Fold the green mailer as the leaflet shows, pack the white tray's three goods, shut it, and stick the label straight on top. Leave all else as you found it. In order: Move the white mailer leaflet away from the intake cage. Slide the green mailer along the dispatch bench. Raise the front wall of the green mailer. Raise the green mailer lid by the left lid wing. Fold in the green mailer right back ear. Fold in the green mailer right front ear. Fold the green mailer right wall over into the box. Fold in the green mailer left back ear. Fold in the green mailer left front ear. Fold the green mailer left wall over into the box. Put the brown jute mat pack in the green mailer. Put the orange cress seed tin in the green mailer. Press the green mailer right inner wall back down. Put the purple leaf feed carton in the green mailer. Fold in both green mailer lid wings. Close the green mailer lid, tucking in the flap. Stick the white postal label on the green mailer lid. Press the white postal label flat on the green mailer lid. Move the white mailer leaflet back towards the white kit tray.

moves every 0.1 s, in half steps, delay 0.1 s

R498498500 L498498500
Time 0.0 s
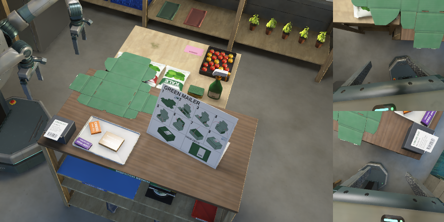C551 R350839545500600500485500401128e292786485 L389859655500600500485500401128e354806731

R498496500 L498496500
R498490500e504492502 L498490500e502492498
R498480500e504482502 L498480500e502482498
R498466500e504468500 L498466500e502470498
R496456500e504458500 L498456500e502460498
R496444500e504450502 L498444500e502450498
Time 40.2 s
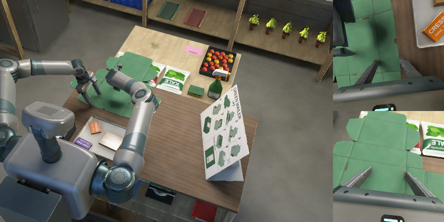C551 R462882590517587547594500466125e494793493 L422879566527596506465516408081e330791529

R500552492494496502500 L513446521531500486500
L518442533529500487500
L522438549527500489500e484474495
L529448567e508478504
L532464577512500495495e529486511
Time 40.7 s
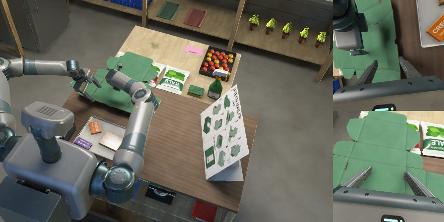C551 R462882590517587547594500465125e494793493 L424869571534591522466534412080e325787527

L532486581502498498500e549496518
L530506581494498502477
L528526577484498505500
L525542571478500509491
L523558561473500511500
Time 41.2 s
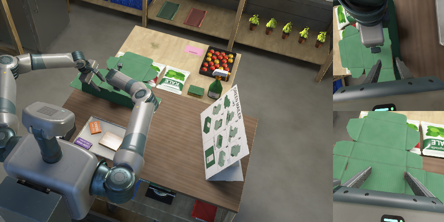C551 R462882590517587547594500465125e494793493 L429869585533593517466528410045e337788531

L520566551473500511500
L516566537474500509500
L513564529480500507500
L509560526
L507554522
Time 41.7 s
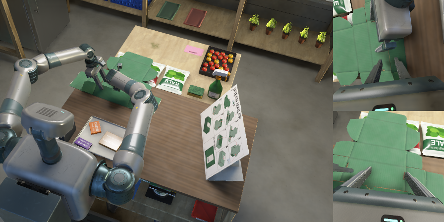C551 R462882590517586548594500465125e493794493 L431875590526597499464509407046e356795533

hold
hold
R500552492
hold
hold
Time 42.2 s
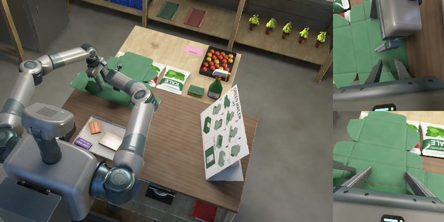C551 R462882590517586547594500465125e494793493 L432878592525597498464508407046e358796533

hold
hold
hold
hold
L502500504510502496500
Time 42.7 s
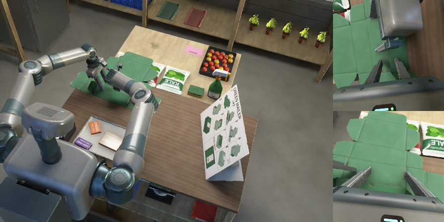C551 R462882590517586547594500465125e494793493 L432878592526597499464508407046e358796533

L498476496516502493500e436472495
L491456480520502493500e414456494
L486440467522502493500
L482434451
R502550492 L481434447
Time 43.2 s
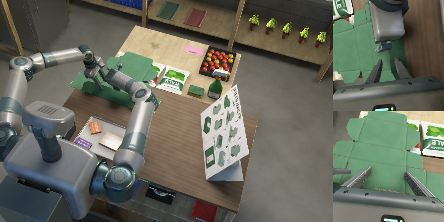C551 R462882590517587547594500465125e494793493 L430870587529595509464519409045e344789532

R502542492 L486440461
R503534488 L495448480500498498500
R517532471 L510458510500488494500
R530532451494494502500 L522468533499474488505
R545532432e575486484 L532484546499454482500e512500505
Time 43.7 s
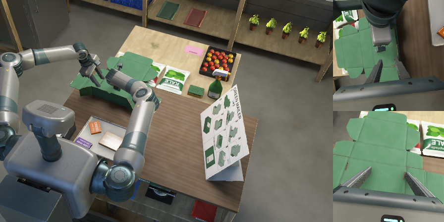C551 R462882590517587547594500467125e497791493 L429861585531594511469521407049e338784531

R556532417494496502500 L537500552499436476504e514508503
R560532415494496502500 L541518560499426472500e520518505
R560532415 L543528570499420470504
R560532417492498502500 L546536576499418470500
R560532417 L548538578499418470504
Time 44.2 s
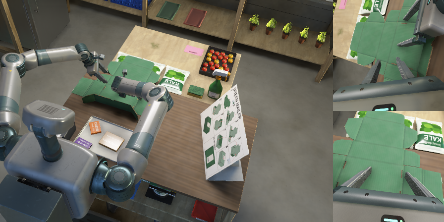C551 R471882576515586548595500470126e513784488 L436863597538589526518521404057e342787532

R560532417492500502500 L548538578498418468500
R560532417492500502500 L550538578498418468503
R556532423492500502500e561504471 L548538578500418468500
R551532429e553506473 L550538578501418470504
R541532442e537504480 L550536578501420470500
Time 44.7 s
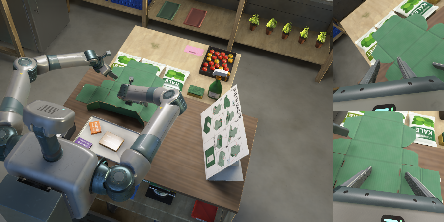C551 R480882564514586549596500472125e526781482 L445871613536581546569510429068e355794533

R534532454e527508485 L546536574501422472500
R524532465492502502500e519514489 L539530562499434476500
R519534473 L530522549501448480500
R513540481492502502500 L520514531501464488500
R509546486 L513508515
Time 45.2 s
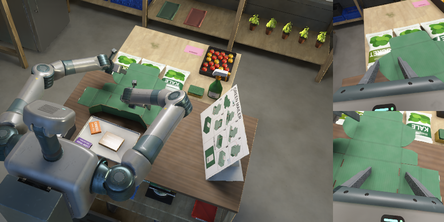C551 R483882560514586548596500472125e530780480 L452876624526577558593496463068e372802532

R507548488 L506504508
L504504502500496498500
hold
hold
hold
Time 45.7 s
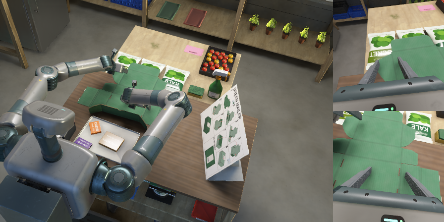C551 R483882560514586548596500472125e530781480 L453877625525576559594495467068e375803531

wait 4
L502500498
hold
hold
hold
L488502503498498496500
L474506507496496490500
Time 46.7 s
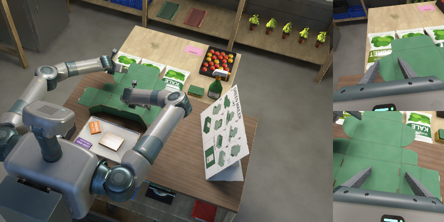C551 R483882560514586548596500472125e530781480 L453876625525576560594495467068e374803531

L466516510495494482500
L470524507493494478500
L482532505e478522495
L498532500e500518496
L510526498
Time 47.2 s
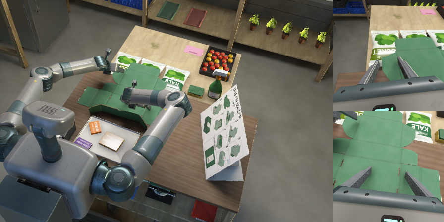C551 R483882560514586548596500472125e530781480 L448880626531576558594484471068e368806531

L518514495500500498500
L522506495
L522500495500500498500
L516488495498500490500
L510476498495500482500
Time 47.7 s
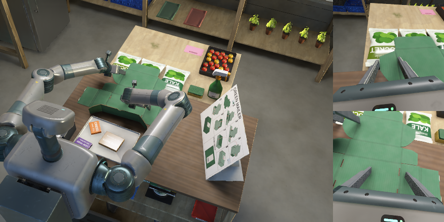C551 R483882560514586548596500472125e530781480 L450882626532575558594482471069e369807531

L510464498493500474500
L510458498491502470500
L514456495491502470500
L516456495491502470500
L522456493490500468500
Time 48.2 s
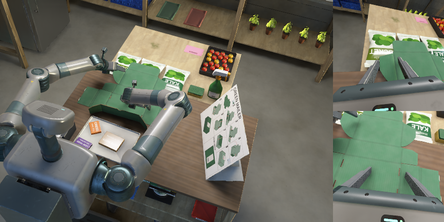C551 R483882560514586548596500472125e530781480 L450875626543572554590466473069e362807531

L530458493490500466500
L534470490493500472500
L536486490495502480491
L526508493500502490500e508512498
L512530497502500496460
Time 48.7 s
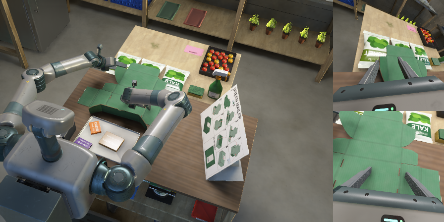C551 R483882560514586548596500472125e530781480 L455869624555566550583450475060e359809531

L498544504504498500460
L492546506506496500478
L492536506
hold
L502510502
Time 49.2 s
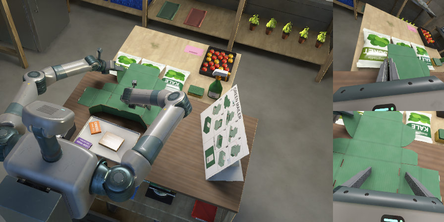C551 R483882560514586548596500472125e530781480 L454876625555565553583450475007e360812530

hold
hold
hold
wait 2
L502502500500500500497
hold
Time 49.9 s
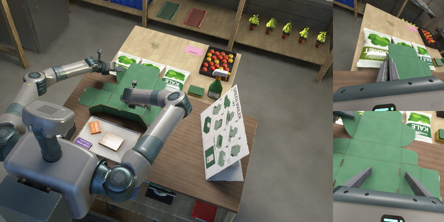C551 R483882560514586548596500472125e530781480 L454877625555564553583450475005e360813530

hold
hold
L500502500500500502500
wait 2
L500478492508506500500
L497452482514514499500
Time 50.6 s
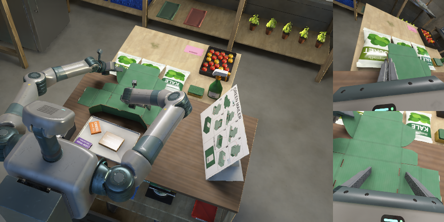C551 R483882560514586548596500472125e530781480 L454876625556564553582450474002e359813530

L493430472516522499500
L490420460512530503508
L486420453506538506500
L483422447502540508500e444458503
L481430443503542512500e448458501
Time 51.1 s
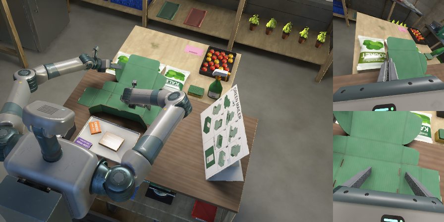C551 R483882560514587548596500472125e530781480 L452863619565560547576453456003e347807530

L481436439503542514500
L479440433505544518500
L479446431507544518500
L477452429509544520500
L477460431509546520500
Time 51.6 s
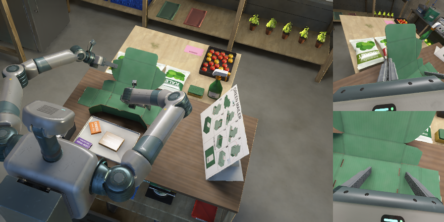C551 R483882560514587548596500472125e530781480 L447852606569565531565462435003e337801530

L477468433511546519500
L479476437511544521500
L479482441513544521500
L481486445513544521500
L484492451513544523508e500478502
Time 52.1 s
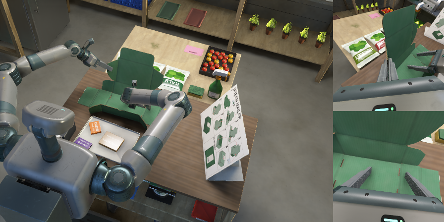C551 R483882560514587548596500472125e530781480 L442847595568572517548475416004e332798529

L486494457513542523500e504472504
L488498463513542525500
L488500467515540525500
L490500468515540527500
L491502470515540527508
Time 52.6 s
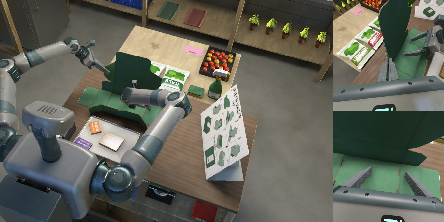C551 R483882560514587548596500472125e530781480 L438846588559580508527490404005e332793529

L491502472515540527500
L493504474515542527500
L497502486513548523500
L504502500509556522500
L508502510505562520500
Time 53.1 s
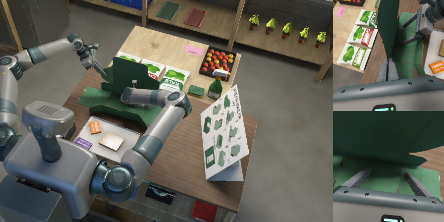C551 R483882560514586548596500472125e530781480 L435847584547588501499502400005e338789531

L511502515503564520500
L515502517505566520500
L515502517505566520500e621480512
L517502515507566520500e623478508
L515502513507562518508e618478502
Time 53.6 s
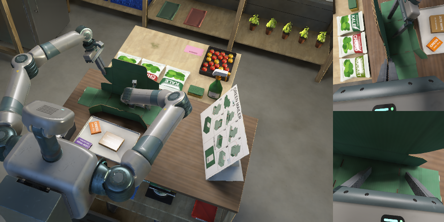C551 R483882560514587548596500472125e530781480 L436846588532594488457503410003e358786534

L513502511507546514500
L508504506504524510500
L504502498500492502500
L500502490496466496500
L497502484494448490500
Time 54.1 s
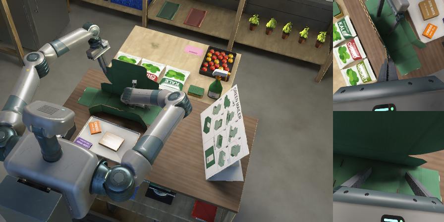C551 R483882560514587548596500472125e530781480 L437846589526596487446503416003e364784534

L497502482491444486500
L499502484491456488500
hold
hold
L502502498498496498510
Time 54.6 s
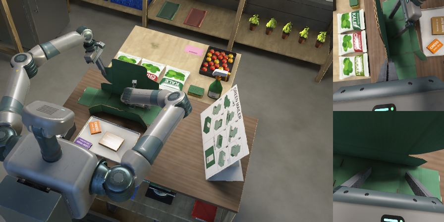C551 R483882560514586548596500472125e530781480 L436846586534594492470502405003e352786533

hold
hold
hold
L506498500
L524484495
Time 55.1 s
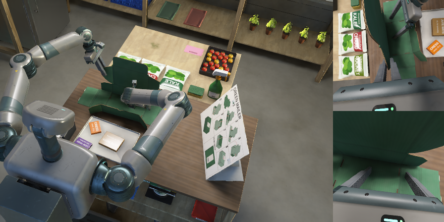C551 R483882560514586548596500472125e530781480 L436847586535593491471502404013e351787533

L548468490
L569456483498502500500e556472503
L581456478496502498500
L587464476494502496500
L589476474492500494500
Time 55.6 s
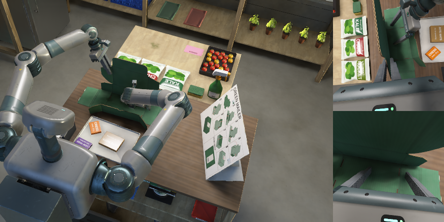C551 R483882560514586548596500472125e530781480 L447840583536593490470501405013e360783534

L585482474492500494500
L579488474492500494500
L559492481494500494500
L539496488
hold
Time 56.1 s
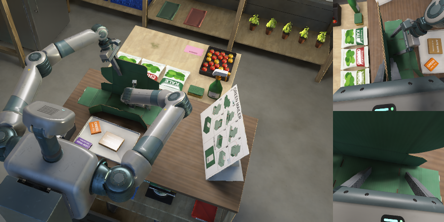C551 R483882560514587548596500472125e530781480 L460837579539591485470497405013e370783533

L510500498498500498500
hold
L504502500498500500500
hold
hold
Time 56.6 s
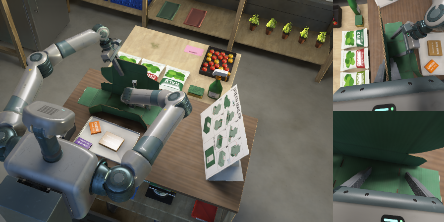C551 R483882560514586548596500472125e530781480 L461837578540591485470497405013e371783533

hold
L506502498
L508502496500500500487
hold
hold
hold
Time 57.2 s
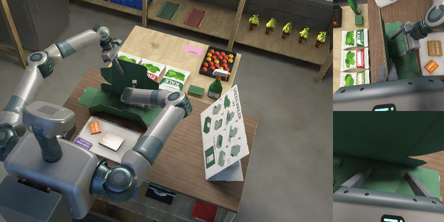C551 R483882560514587548596500472125e530781480 L461837578540591485471497404003e371783533

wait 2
R507544488
R504524492496502502500 L508508498
R502500496500500500473e500498500 L508516498
R500474498e502482498 L506522496
R500450498500500500460e500464498 L506528494
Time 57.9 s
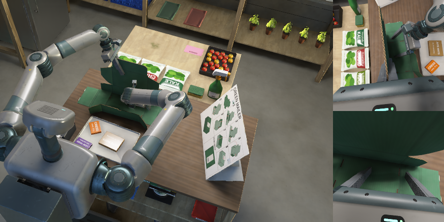C551 R483882560514586548596500472106e530780480 L462837579540591486471498404003e371783533

R500426500502500502472e508450492 L504530492
R504416498502500502471
R532422496502500508500
R566432497505502516477
R604450493509502526500e610490417
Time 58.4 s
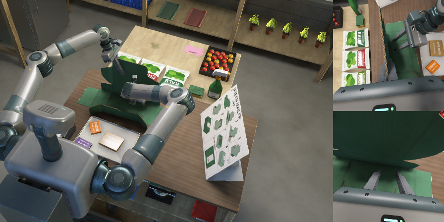C551 R485868560512586549596502472039e536771475 L462837579540591486471499404003e370783533

R628468490512502531479e625508398
R634476498514502533500e617512394
R627474514514504533491
R599472527511502527500
R568470535509502520500
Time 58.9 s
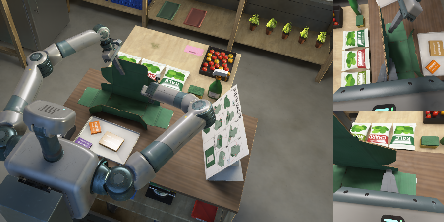C551 R508862560496583556593523472000e556772457 L462837579540591486471499404003e370783533

R537478528
R519486519504502506500
hold
hold
hold
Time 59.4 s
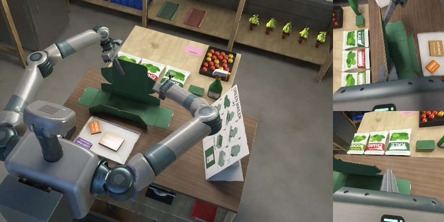C551 R515858564491580559591531472000e558773454 L462837579540591486471498404003e370783533

R500500502
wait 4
R500502502
R500504504
hold
hold
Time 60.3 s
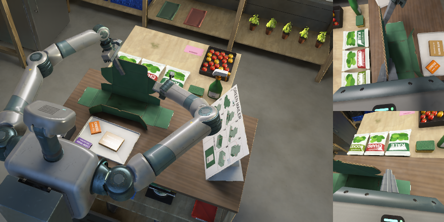C551 R515859565491580559591531472000e558773455 L462837579540591486471498404003e370783533

hold
R493528520
R490556541
R487574553e457550554
R488572547
R488550511500500500500
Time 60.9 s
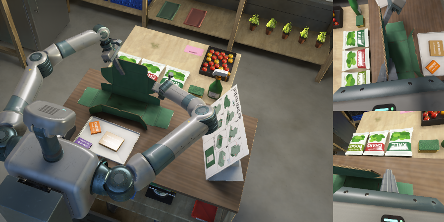C551 R513866570491580559591531472000e553779461 L462837579540591486471498404003e370783533

R487528471
R483512441498500500500
R475506429494498502500e523492475
R461506432490498500500e510488490
R447508440488496499500e494482504
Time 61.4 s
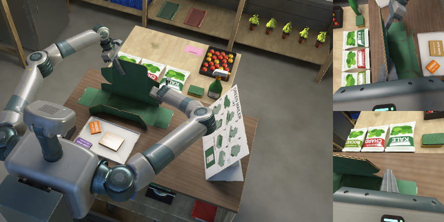C551 R510871564490581558591531472000e556780458 L462837579540591486471498404003e370783533

R436510453484496495500e475484525 Le512514499
R426510468482496491500e458484542
R423510486481496489500e441482557
R422510502483496487500
R429508521487498487500
